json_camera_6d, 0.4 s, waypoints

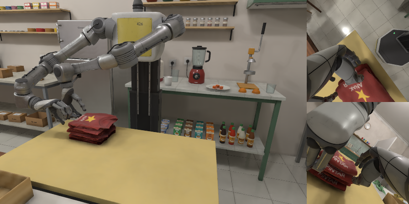R -425 82 924, 62 78 6, 73 -56 -39, 38, tips 14 24 134, 25 78 135, 7 78 136, -11 79 131. L -393 54 1037, 67 74 4, 69 -60 -40, 37, tips 14 -24 134, 24 -77 136, 6 -77 135, -11 -78 131. Base. Camera 472, 2 -95 -31
{"right": {"position": [-0.425, 0.082, 0.924], "rotation": [0.274, -0.287, 0.918, 0.731, -0.558, -0.393], "gripper": 0.038, "thumb": [0.014, 0.024, 0.134], "index": [0.025, 0.078, 0.135], "middle": [0.007, 0.078, 0.136], "ring": [-0.011, 0.079, 0.131]}, "left": {"position": [-0.393, 0.054, 1.037], "rotation": [0.271, -0.292, 0.917, 0.692, -0.603, -0.396], "gripper": 0.037, "thumb": [0.014, -0.024, 0.134], "index": [0.024, -0.077, 0.136], "middle": [0.006, -0.077, 0.135], "ring": [-0.011, -0.078, 0.131]}, "base": [0.000, 0.000, 0.000]}

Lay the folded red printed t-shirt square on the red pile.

{"right": {"position": [-0.437, 0.072, 0.924], "rotation": [0.274, -0.287, 0.918, 0.731, -0.558, -0.393], "gripper": 0.038, "thumb": [0.014, 0.023, 0.134], "index": [0.025, 0.078, 0.135], "middle": [0.006, 0.079, 0.135], "ring": [-0.011, 0.079, 0.131]}, "left": {"position": [-0.400, 0.045, 1.036], "rotation": [0.270, -0.293, 0.917, 0.691, -0.604, -0.396], "gripper": 0.038, "thumb": [0.014, -0.024, 0.134], "index": [0.024, -0.077, 0.136], "middle": [0.006, -0.078, 0.135], "ring": [-0.011, -0.079, 0.131]}, "base": [0.000, 0.000, 0.000]}
